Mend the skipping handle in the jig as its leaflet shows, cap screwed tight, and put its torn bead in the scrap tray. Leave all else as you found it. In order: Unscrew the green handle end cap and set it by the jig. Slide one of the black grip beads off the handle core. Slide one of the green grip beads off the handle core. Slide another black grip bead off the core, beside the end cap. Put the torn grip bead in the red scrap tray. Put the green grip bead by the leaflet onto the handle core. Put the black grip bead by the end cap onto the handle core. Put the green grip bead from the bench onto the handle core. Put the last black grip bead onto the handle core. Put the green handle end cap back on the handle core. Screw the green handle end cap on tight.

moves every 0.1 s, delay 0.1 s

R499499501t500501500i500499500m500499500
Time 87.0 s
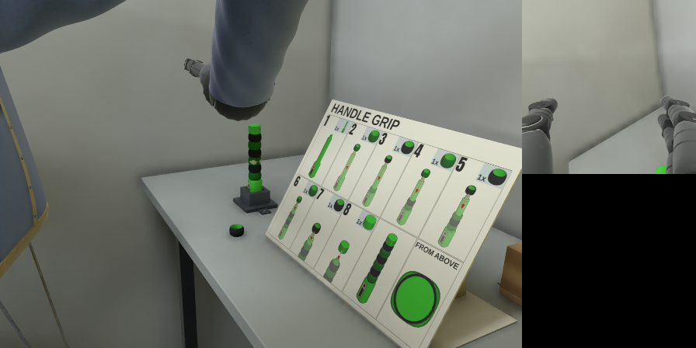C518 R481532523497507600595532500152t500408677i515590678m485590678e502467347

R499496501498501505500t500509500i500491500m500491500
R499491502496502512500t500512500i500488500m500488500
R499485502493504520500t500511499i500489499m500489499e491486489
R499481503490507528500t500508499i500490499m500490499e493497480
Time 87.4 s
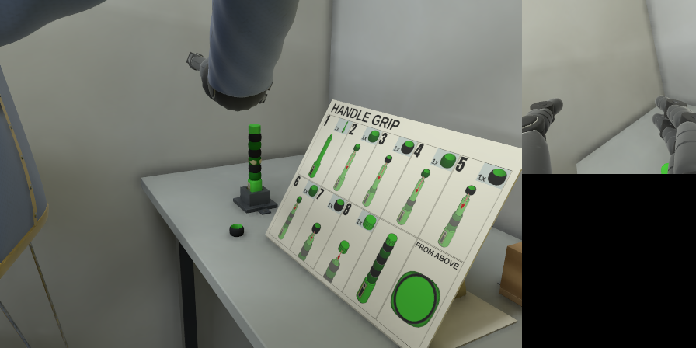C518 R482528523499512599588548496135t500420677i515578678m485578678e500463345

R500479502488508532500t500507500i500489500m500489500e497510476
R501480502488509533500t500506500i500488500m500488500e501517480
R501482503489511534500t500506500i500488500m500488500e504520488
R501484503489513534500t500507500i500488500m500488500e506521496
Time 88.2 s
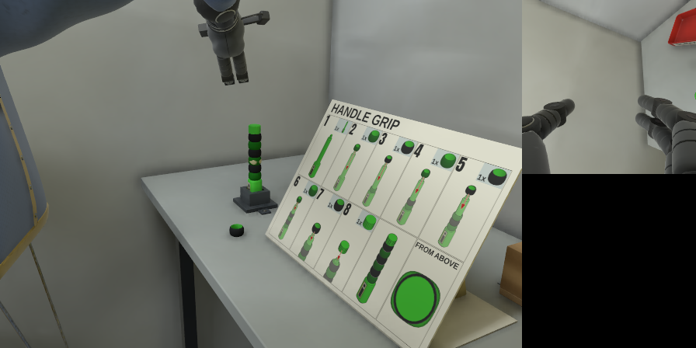C518 R483516524506543590500590457089t500438677i515550678m485550678e500465341

R501493502490520533500t500510500i500488500m500488500e493474514
R502494501490522533500t500510500i500488500m500488500e492473516
R502495502490524533500t500510500i500490500m500490500e493476518
R501498502490526533500t500512500i500495500m500495500e494480520
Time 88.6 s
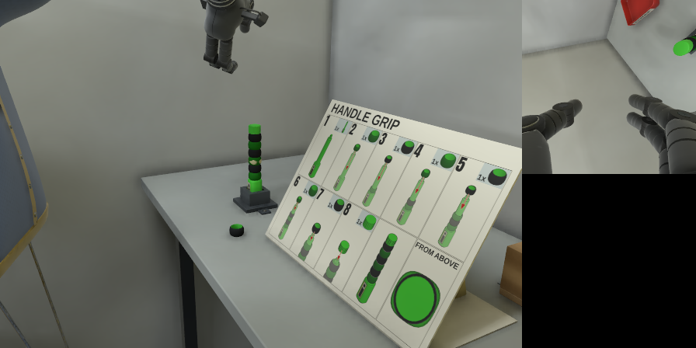C518 R484514524508558581444570455063t500450677i515536678m485536678e497454348

R502499501490528532500t500512500i500497500m500497500
R502501500490530532500t500512500i500498500m500498500
R502503500490532532500t500503499i500495499m500495499
R502506500489534531500t500503500i500499500m500499500e497487527
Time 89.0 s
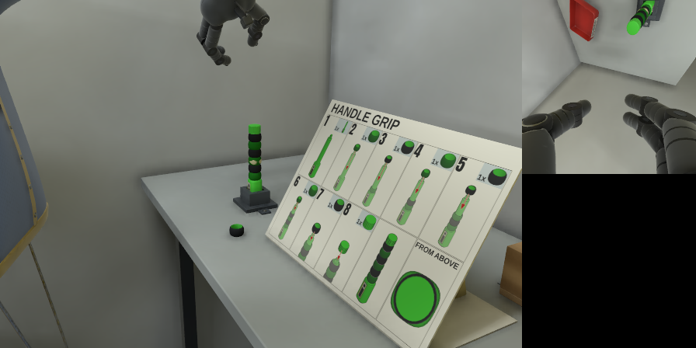C518 R486515523509572569405527483047t500463677i515532678m485532678e496448358

R502507500489536529500t500506499i500496499m500496499e497487529
R502507500490538528500t500514497i500491498m500491498e498491529
R503509500490540527500t500502500i500499500m500499500
R504511499490541525500i500504501m500504501
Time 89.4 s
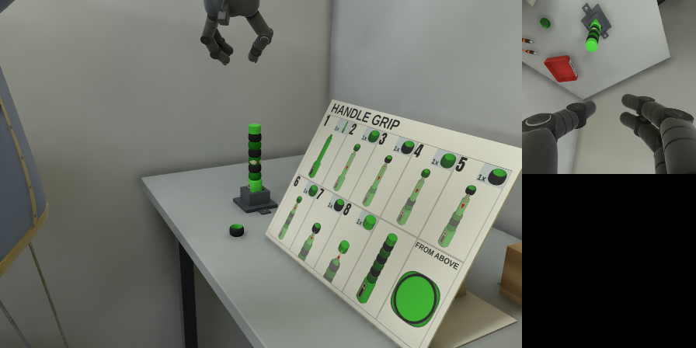C518 R487519522508585553408486537032t500472675i515526677m485526677e495444370

R503513498489542523500
R503514498489543521500e500499532
R503514499489544519500e499499532
R504514498490544517500e498499531
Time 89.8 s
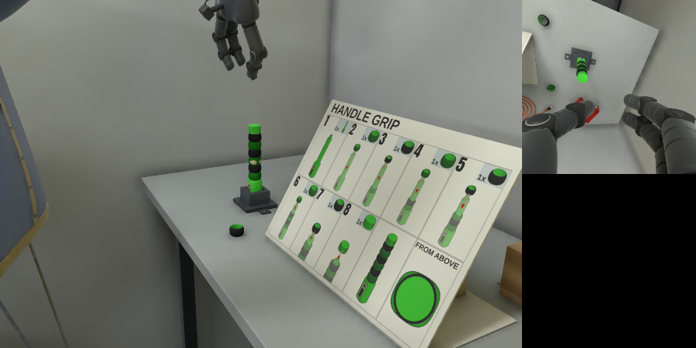C518 R489525520507594535457471586043t500466676i515532678m485532678e495444383

R504515497489545515500e489485529
R505515497489546513500e480474530
R505514497489546511500e477472530
R507515496489547509500e483482531
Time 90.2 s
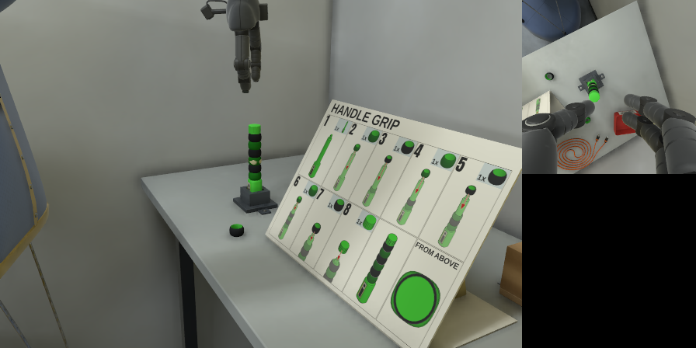C518 R492532518504599516527483595043t500466676i515532678m485532678e489436395

R508515496489547507500e485487533
R507514497490540505500e491496529
R504509498493528502500e494499521
R502504498496516501500e495498512
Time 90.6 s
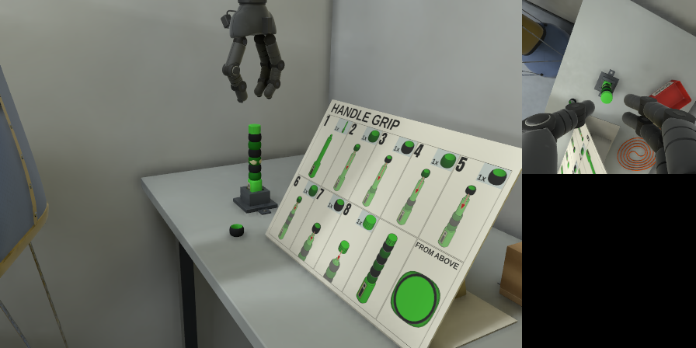C518 R495538516500600501576499565043t500466676i515532678m485532678e484432407

R500500499e496497506
R499499500
hold
hold
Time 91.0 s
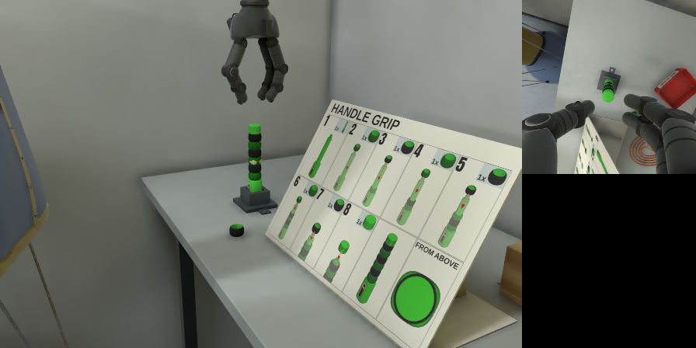C518 R495538516500600500579500561043t500466676i515532678m485532678e483431408

hold
hold
R498498501
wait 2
R499501500i500499500m500499500
